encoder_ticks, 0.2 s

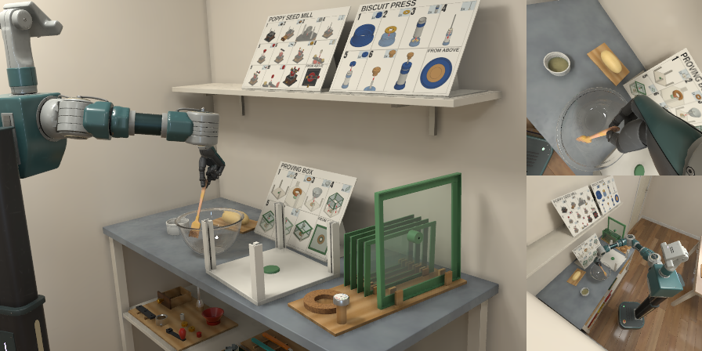R joints 73 62 -79 94 73 -78 46, 530 -296 247, -42 9 -90, 88 -21 -43, 0, tips 15 38 124, 16 54 125, 7 45 63, -10 43 56, -22 41 51. Torso joints 907. Base. Camera -1130 -1194 710, 90 37 -23, 36 -93 -5
2873,2749,1146,3120,2874,1158,2574,0,15,38,124,16,54,125,7,45,63,-10,43,56,-22,41,51,907,0,0,2048

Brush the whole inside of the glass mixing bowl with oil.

2834,2808,1130,3242,2744,1241,2703,0,16,50,119,18,45,121,7,44,63,-10,43,56,-21,41,52,907,0,0,2048
